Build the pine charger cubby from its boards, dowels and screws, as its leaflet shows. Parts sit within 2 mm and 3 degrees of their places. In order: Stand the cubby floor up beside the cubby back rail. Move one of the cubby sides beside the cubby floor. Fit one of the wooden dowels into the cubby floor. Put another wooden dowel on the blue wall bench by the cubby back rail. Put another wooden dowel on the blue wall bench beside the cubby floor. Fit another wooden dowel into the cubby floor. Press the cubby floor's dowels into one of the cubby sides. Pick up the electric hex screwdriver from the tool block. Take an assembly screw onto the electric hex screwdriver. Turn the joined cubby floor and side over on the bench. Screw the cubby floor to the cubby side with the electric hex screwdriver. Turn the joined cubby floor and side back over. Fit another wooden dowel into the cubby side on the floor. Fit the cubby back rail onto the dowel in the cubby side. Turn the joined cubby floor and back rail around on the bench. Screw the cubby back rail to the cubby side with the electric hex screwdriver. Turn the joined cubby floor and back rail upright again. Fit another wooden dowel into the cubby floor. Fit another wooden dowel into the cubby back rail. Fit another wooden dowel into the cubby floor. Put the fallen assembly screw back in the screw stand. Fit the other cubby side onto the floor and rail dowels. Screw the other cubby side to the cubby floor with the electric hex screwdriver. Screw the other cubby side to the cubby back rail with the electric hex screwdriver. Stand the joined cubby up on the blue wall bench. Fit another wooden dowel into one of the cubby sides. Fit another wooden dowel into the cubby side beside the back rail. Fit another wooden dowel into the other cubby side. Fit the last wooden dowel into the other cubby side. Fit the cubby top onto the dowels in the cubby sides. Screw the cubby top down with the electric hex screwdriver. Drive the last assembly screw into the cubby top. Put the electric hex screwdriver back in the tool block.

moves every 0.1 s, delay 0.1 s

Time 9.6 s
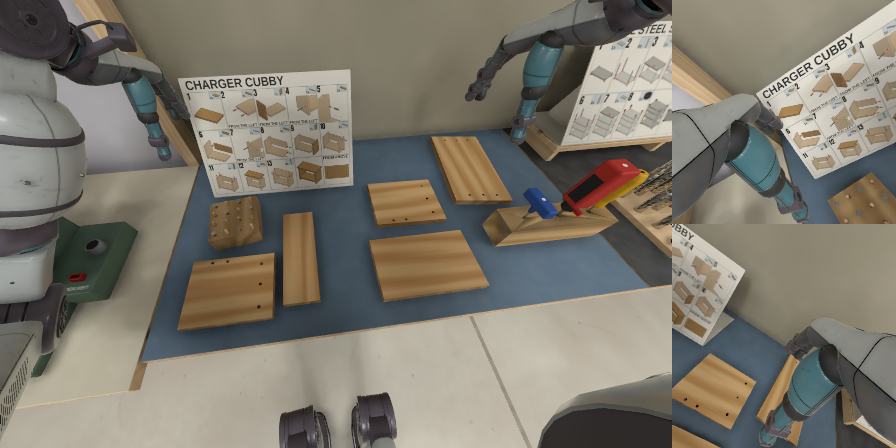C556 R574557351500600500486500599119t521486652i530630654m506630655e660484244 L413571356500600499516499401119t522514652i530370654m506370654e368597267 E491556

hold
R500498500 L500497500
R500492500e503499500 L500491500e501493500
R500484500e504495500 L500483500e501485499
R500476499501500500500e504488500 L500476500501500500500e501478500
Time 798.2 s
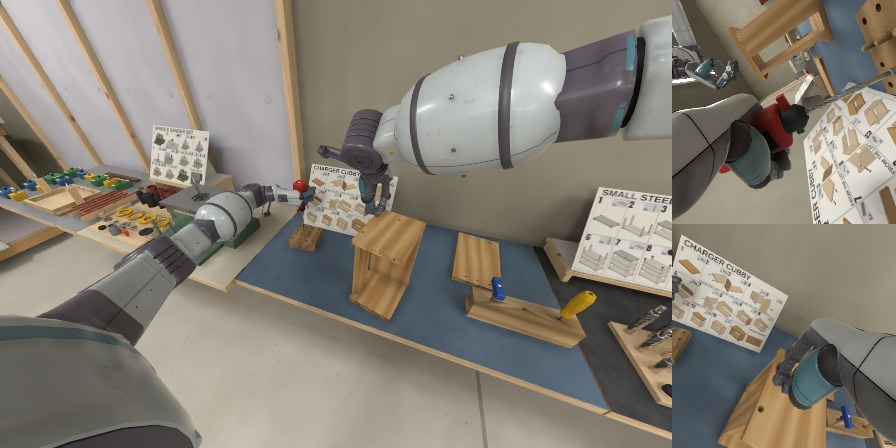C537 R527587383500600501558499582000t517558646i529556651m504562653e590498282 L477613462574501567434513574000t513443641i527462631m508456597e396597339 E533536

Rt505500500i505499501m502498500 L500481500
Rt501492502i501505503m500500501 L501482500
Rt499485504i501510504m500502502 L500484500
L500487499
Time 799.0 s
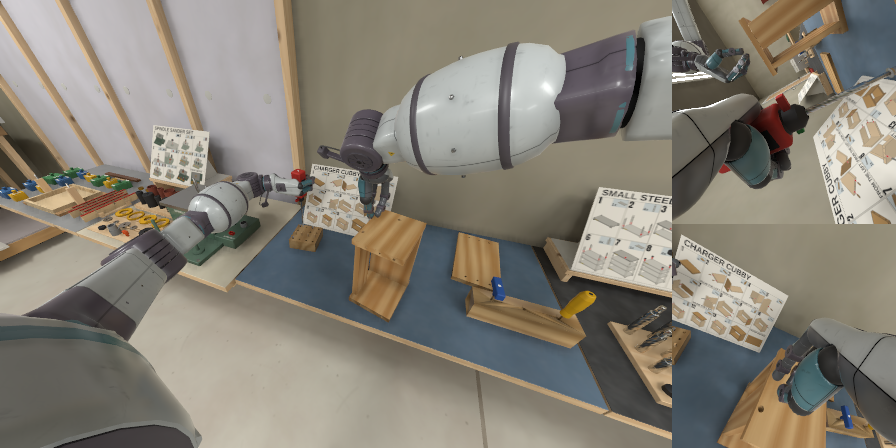C537 R527587383500600501558499582000t517545650i534564655m505564655e590498282 L476603462574501567434513574000t513443641i527462631m508456597e393594339 E533536

R507498497500499500500t505525489i496485492m501491495
R521493491500496500500t503513494i498494497m501493496
R536491485500494500500t505506497i504495498m501495498
R546494480500493500500t505500499i505499500m502497499e541495469
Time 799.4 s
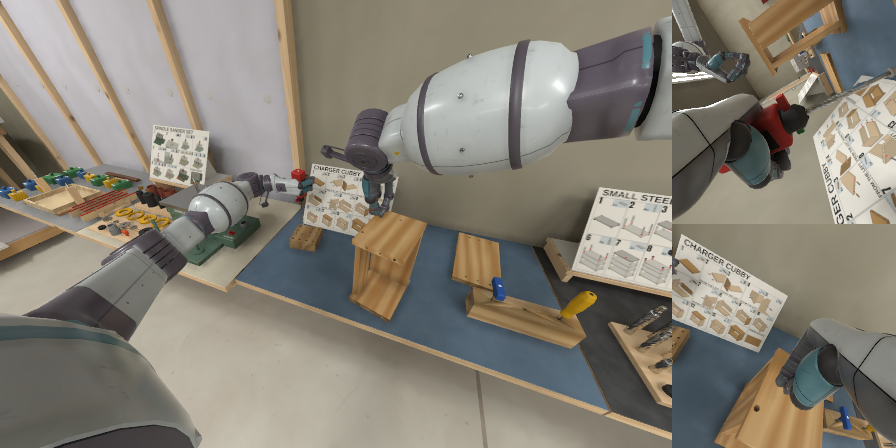C537 R531586381500600501556499583000t514557646i527556651m503563654e593497280 L477603462574501567434513574000t513443641i527462631m508456597e393594339 E533536

R549499478500492500500t501492502i500506503m501500500e542497466
R550500479500492500500t500486504i500511505m501502501e544501463
R549501479499492500500t500486504e542503462
R549500480499492500500t500489503e539503461
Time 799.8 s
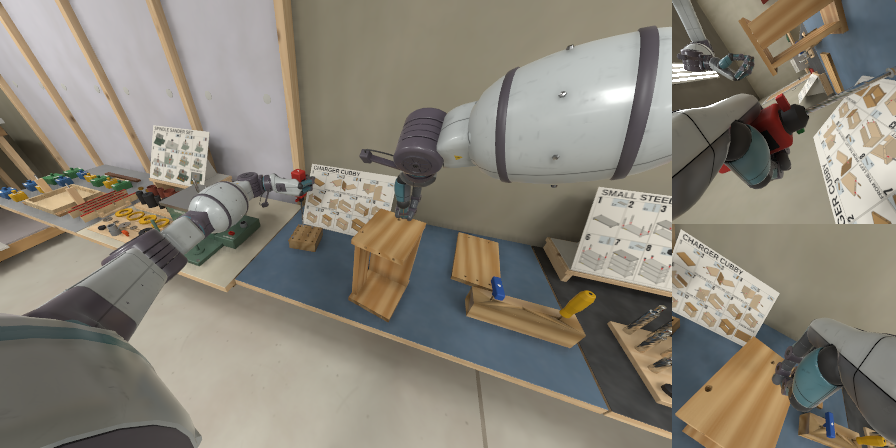C537 R549585373500600502546498589000t518553647i533560654m504563654e610496266 L476603462575501567434513574000t513443641i527462631m508456597e393594340 E533536

R549500479499492500500t501508498i499492497m501497499e537505460
R550500479499493500500t504526490i498482491m501491495e535507459 Le498497500
R550500479499493501500t506535485i497477487m501488493e533507458
R549499480500492501500t505525489i496486492m501491495
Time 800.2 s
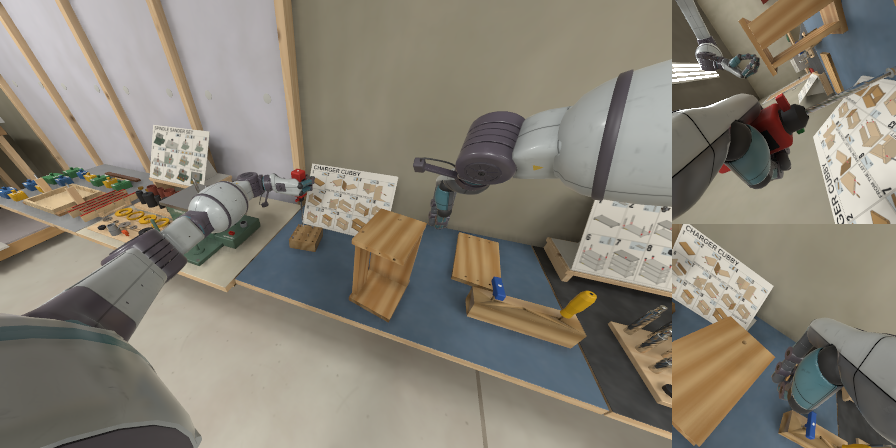C537 R570585364500600501536499593000t519552648i534557653m505562654e625498250 L476603462575501567434513574000t513443641i527462631m508456597e393593339 E533536

R549500480500492500500t503513495i498495498m502494497
R549501479499492500500t504506497i503495498m502495498
R540500483499494500500t505500500i505500501m502497499e519508466
R522500490t501492502i501506503m501499500e509503482
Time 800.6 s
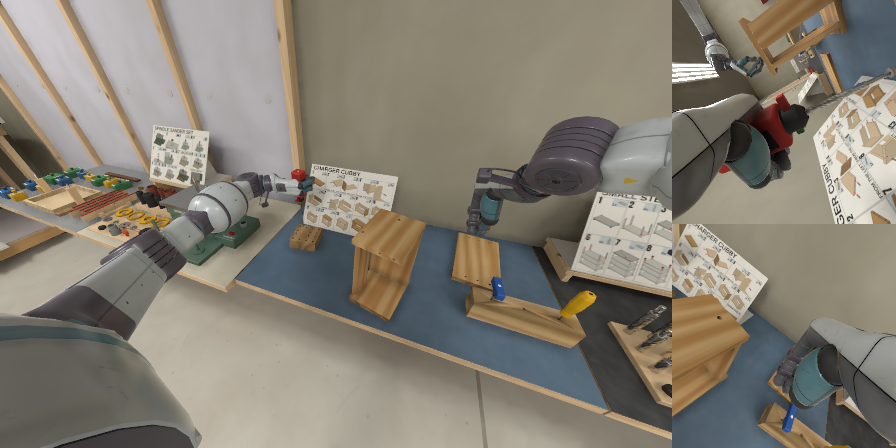C537 R590586356500600500525500597000t518558646i532555651m504563654e637502232 L476603462575501567434513574000t513443641i527462631m508456597e393593340 E533536

R505500498500499500500t500486504i501511505m500502502e502498494
Rt500486504e499498501
R499500501m500502501
Rt501510497i499492497m501496498 L506493495
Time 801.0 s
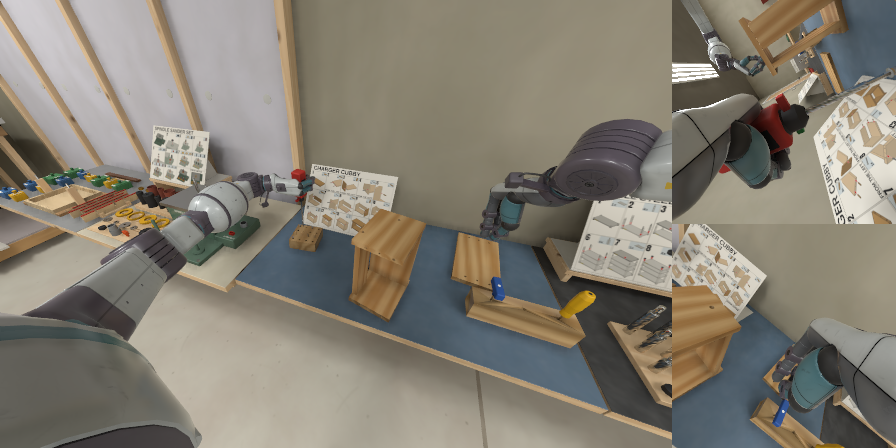C537 R595586353500600500522500597000t518547649i534564655m504564655e640503228 L476603463574501567434513574000t513443641i527462631m508456597e393593340 E533536

Rt504527490i497481491m502490494 L518478485499502500500
Rt506534485i496477488m502488493 L527465476499504500500
Rt505524489i495487492 L529460473500504501500
Rt503513494i498495497m501493496 L529462473500505501500
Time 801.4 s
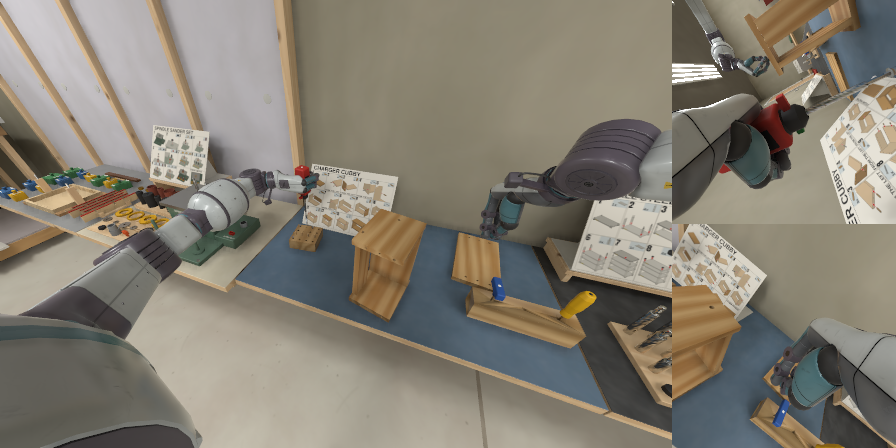C537 R595586353500600500522500597000t519557646i534554651m505562654e640503228 L483596458576501565436514575000t513443641i527462631m508456597e389592338 E533536

Rt504507497i503495498m501495497 L529463474499505500500
Rt505500500i505500501m500496499 L530463475499505500500
Rt501492502i501507504m500499500 L530463474499505500500
Rt500486504i500511505m500502501 L530462474500505500500
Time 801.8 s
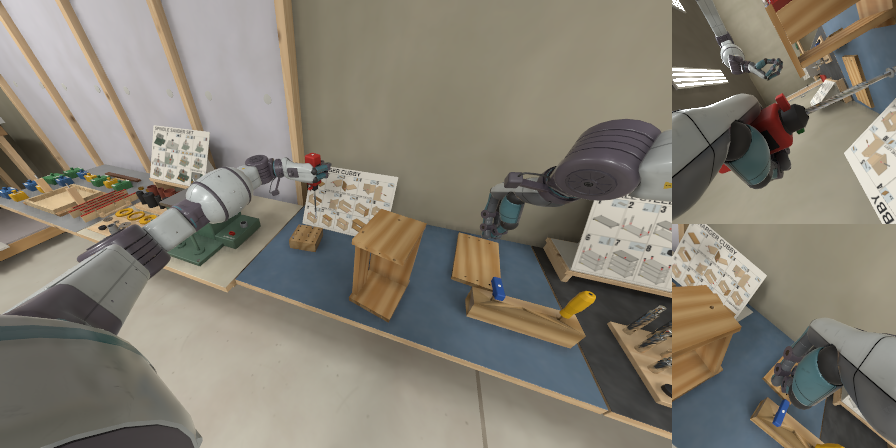C537 R595586353500600500522500597000t518557646i534554651m505564654e640503228 L495581447580501560440514579000t513443641i527462631m508456597e386588338 E533536

L530462473499505501500
L530462473499505501500
Rt502509497i499494497m500496498 L529461474499505500500
Rt504525490i498484492m501490495 L529463474500505500500
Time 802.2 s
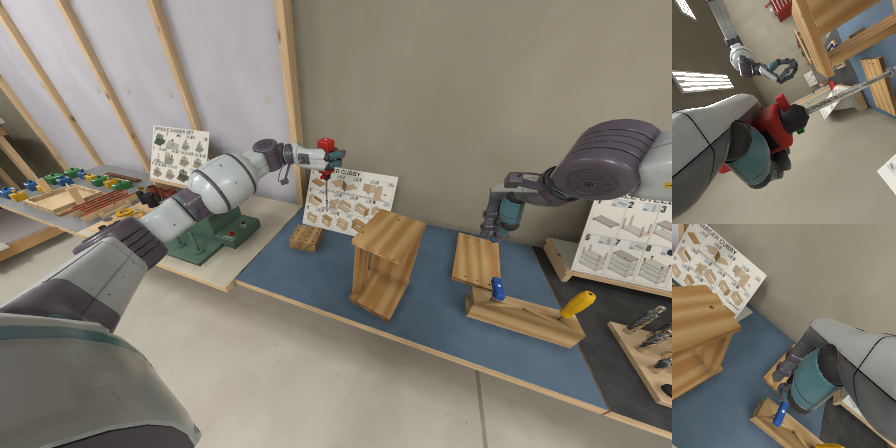C537 R595586353500600500522500597000t518544650i533563655m505566655e640503228 L508565436583502555445514582000t513443641i527462631m508456597e385584339 E533536

Rt506534485i497479488m502487493 L530463474500505500500
Rt505526488i497487492m502491495 L530462474499505500500
Rt504516493i498495496m501494497 L530462474499505500500
Rt505508497i503496498m501495498 L527469476499504501500
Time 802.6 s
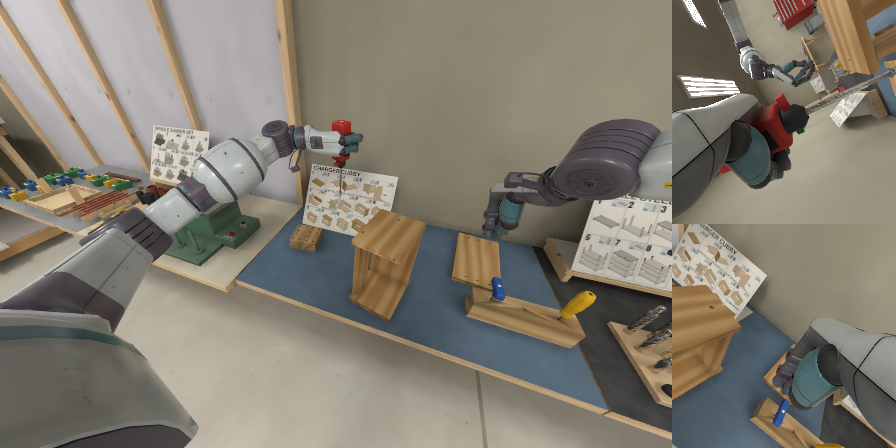C537 R595586353500600500522500597000t515556647i529555651m504563654e640503228 L520550425587501550450515586000t513443641i527462631m508456597e389580343 E533536

Rt505501500i505501501m501497499 L521483481500503501500
Rt502493502i501508504m501499500 L513495487500502500500
Rt500486504i501511505m500502501 L506500494
Ri501510504
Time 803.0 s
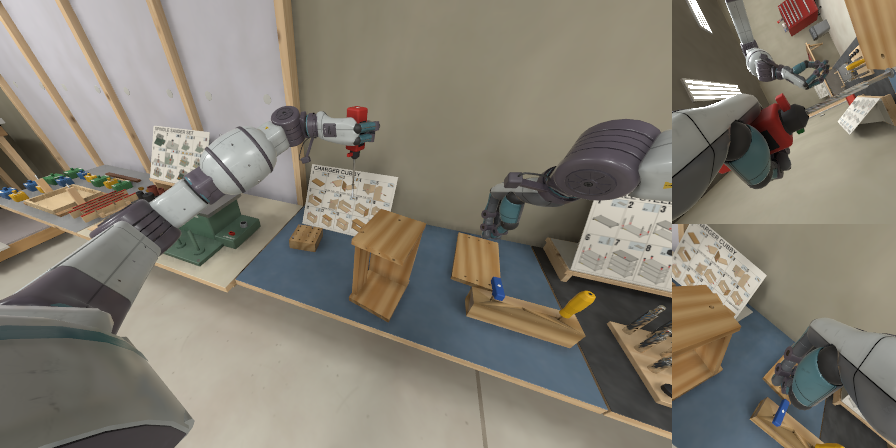C537 R595586353500600500522500597000t517556647i533556652m505564655e639503228 L529542417589501546454515588000t513443641i527462631m508456597e392578346 E533536

hold
Rt502509497i499493497m501496498
Rt504526490i497482491m501490495
Rt506535485i497477487m502487493
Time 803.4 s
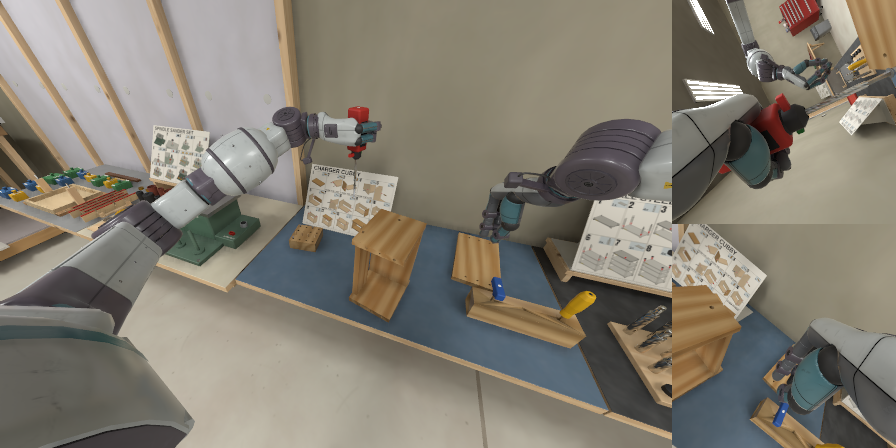C537 R595586353500600500522500597000t518545650i534563655m505565655e640503228 L530542417589501546455515588000t513443641i527462631m508456597e392579345 E533536

Rt505525489i496486492m501491495 L500499499
Rt503513494i498494497m501494496
Rt505506497i503495498m501495498 L500499499
Rt505500500i505500501m502497499
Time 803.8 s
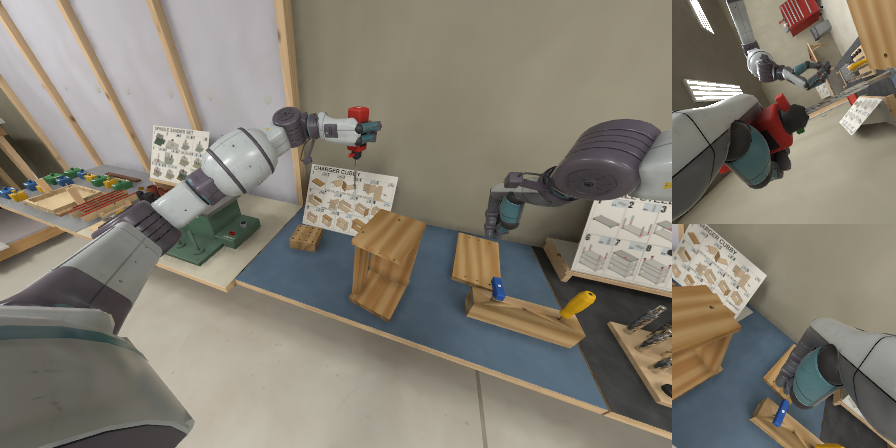C537 R595586353500600500522500597000t514557646i527556651m503564654e640503228 L530542417589501546455515588000t513443641i527462631m508456597e392579345 E533536

Rt501492502i501507503m501500500
Rt500488503i501509504m500501501
R497502500498504505500t500484504i501514505m500507502
R495503500495509510500t500476504i502523505m499519503
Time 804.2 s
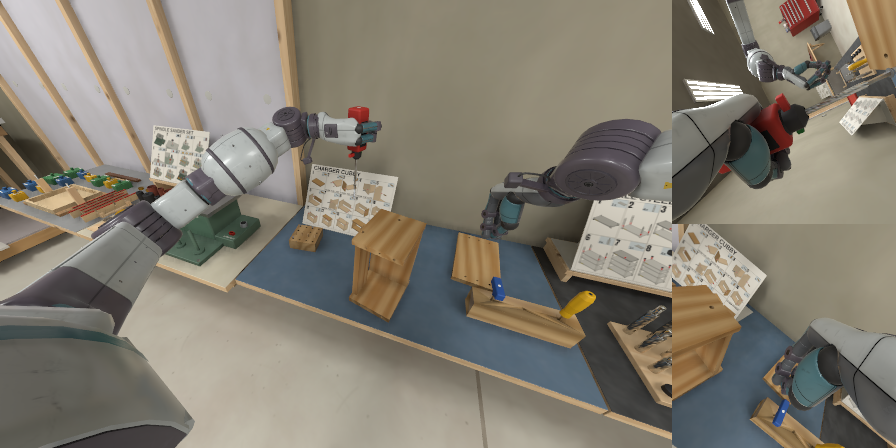C537 R595586353500600500522500597000t518555647i533558653m504564654e640503228 L530542417589501546455515588000t513443641i527462631m508456597e392579346 E533536

R493504500494512513500t500475503i501526503m499526502
R493503501494513514500t501481502i500526501m501518500
R493505500494513514500i498516499m502512498
R494505499494513514500t502497501i497506498
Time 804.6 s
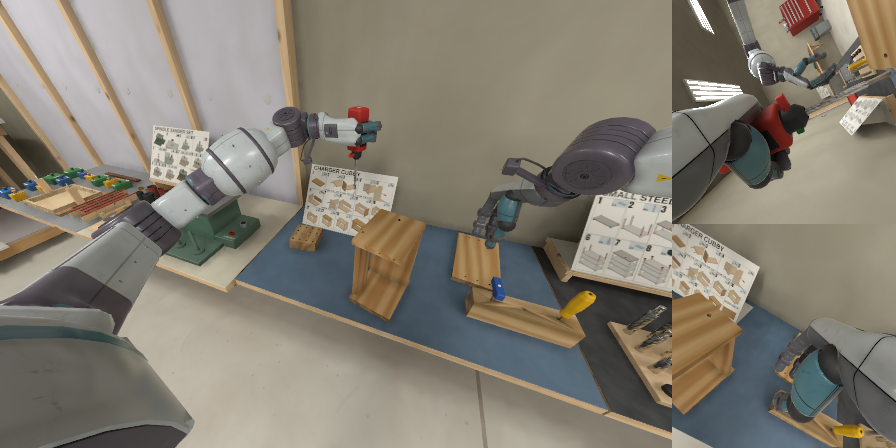C537 R592588353483598494536512593040t518527651i535587658m504588657e640505230 L530542417589501546455515588000t513443641i527462631m508456597e392579345 E533536

R493504499494512514500i497500498
R493504500494512514500m500501500
R493506499494513514500i499499499
R493506499494513514500t501501501
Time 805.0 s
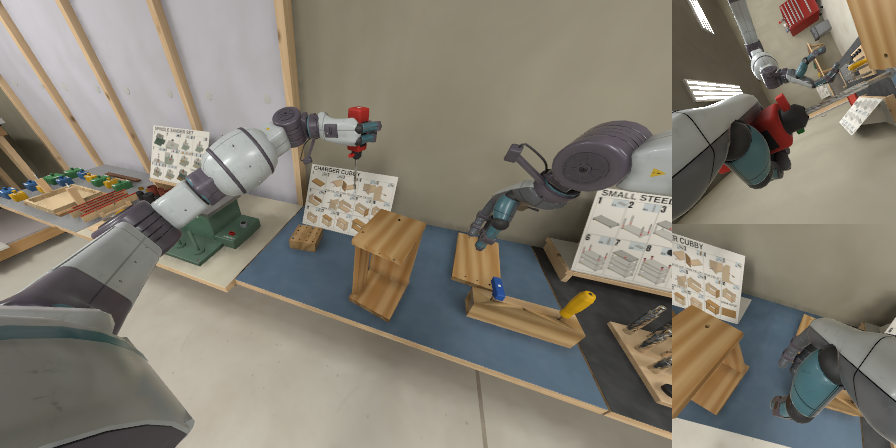C537 R588589353462592491548528583049t520523652i531592656m505592655e641509231 L530542417589501546455515588000t513443641i527462631m508456597e392579346 E533536

R493505499494512514500m500499500e502508501
R493505499494512514500t502501501i499499500 Le499496501
R493505499494512514500
R493505499495513514500
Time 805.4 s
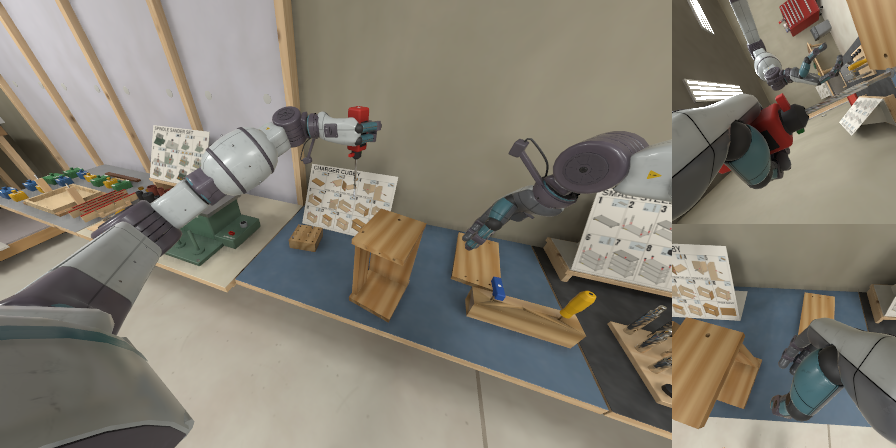C537 R584591352443582492554545571047t521524653i531592655m505592655e641513232 L530542416589501546455515588000t513443641i527462631m508456597e392578346 E533536

R493507498494513514500
R493506498494512514500
R492505498494512514500
R492506497494513514500
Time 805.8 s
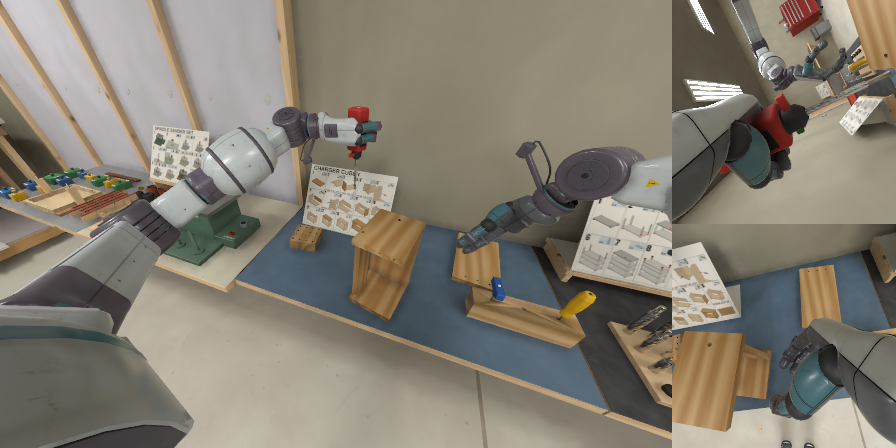C537 R581593352427569498556561557046t522525654i530591655m505591655e643518231 L530542417589501546455515588000t513443641i527462631m508456597e392578346 E533536

R492506497494513514500
R492506497494512514500
R492505498494512514500e504510495
R492506498494512514500
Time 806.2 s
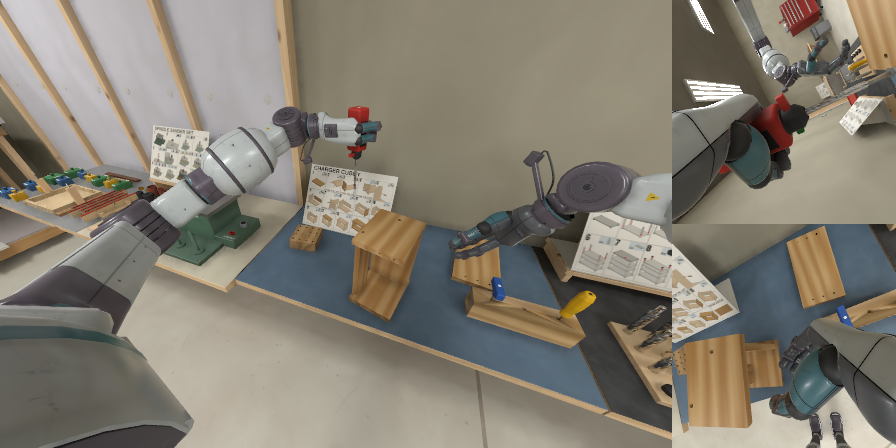C537 R577595352416553507551575541046t522525654i530591655m505591655e645523229 L530542417589501546455515588000t513443641i527462631m508456597e392578346 E533536

R491507498494512514500
R491506497494513514500
R491506497494513514500
R491506497495512514500
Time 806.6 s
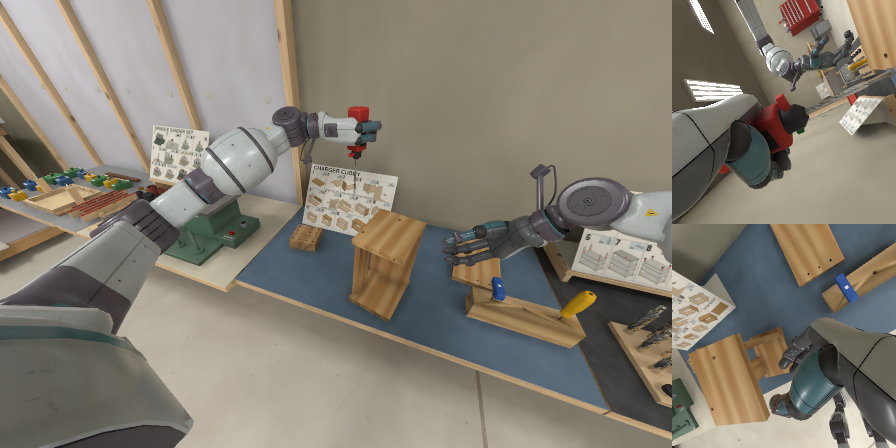C537 R573597352409537519541588526046t522525654i530591655m505591655e647528227 L530542416589501546455515588000t513443641i527462631m508456597e392578345 E533536

R491506497495512514500
R491506497494513514500
R490506497494513514500
R490507496494512514500e503511494
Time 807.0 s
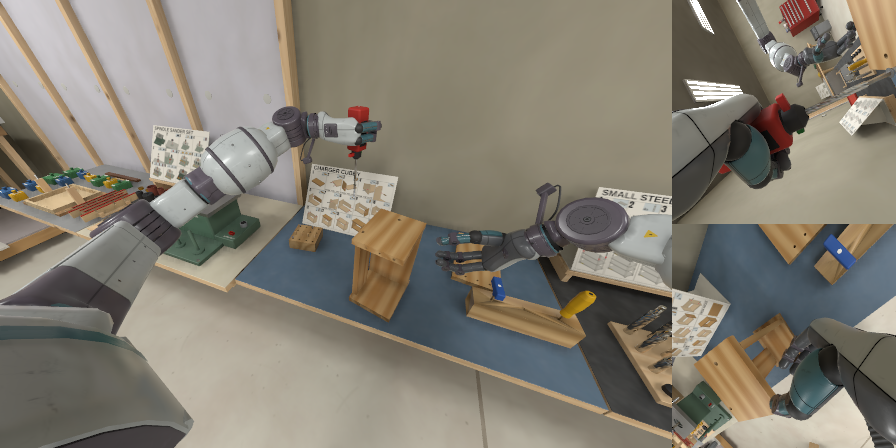C537 R569599351408521534526596513046t522525654i530591655m505591655e648533224 L530542416589501546455515588000t513443641i527462631m508456597e392578346 E533536

R490506497494512514500e503509493
R488506498494512514500e502509496
R483504502495510511500
R480504506497507508500
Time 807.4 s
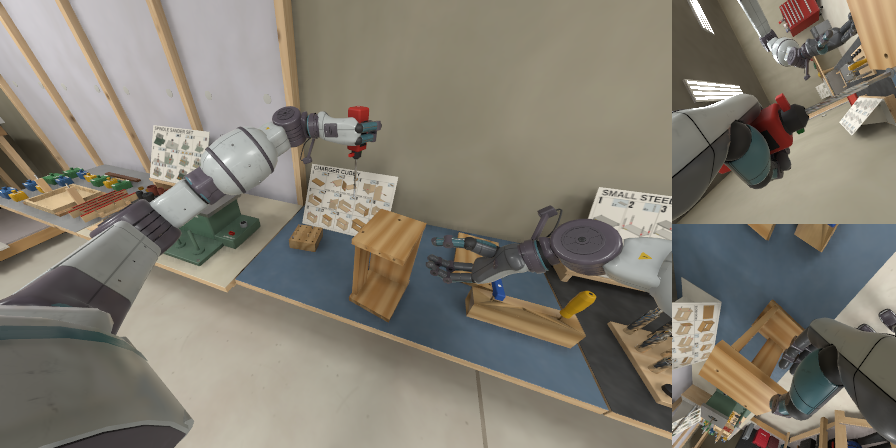C537 R565601351413506549508600502046t522525654i530591655m505591655e649537222 L530542416589501546455515588000t513443641i527462631m508456597e392578346 E533536

R485500506499504504500 L500499500
R494501503499501502500
R500500500
R501501499500500500500
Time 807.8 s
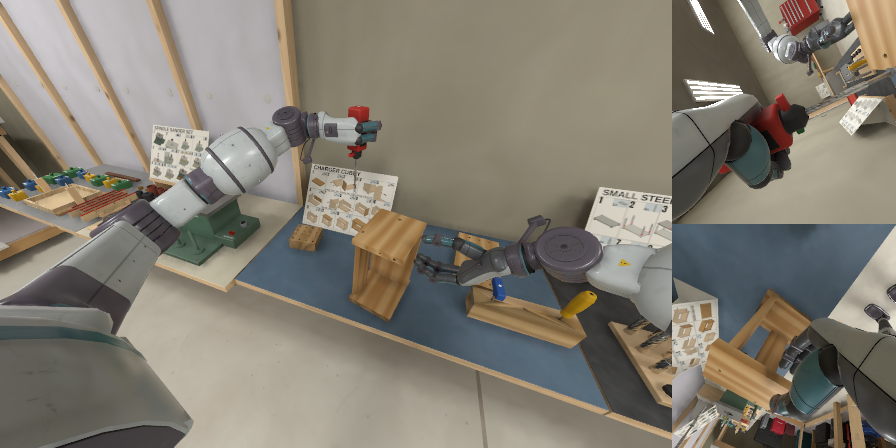C537 R559601353416501555500600498046t522525654i530591655m505591655e649538224 L530542416589501546455515588000t513443641i527462631m508456597e392578345 E533536

hold
hold
hold
hold
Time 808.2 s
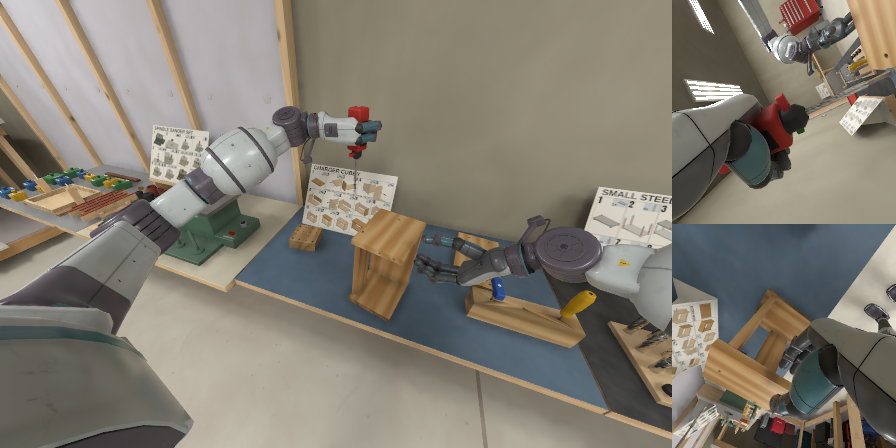C537 R559601353416501555500600498046t522525654i530591655m505591655e648539225 L530542416589501546455515588000t513443641i527462631m508456597e392578346 E533536

R494506501501501500500
R488511502502502501500
R482512505501503501500
R480508509
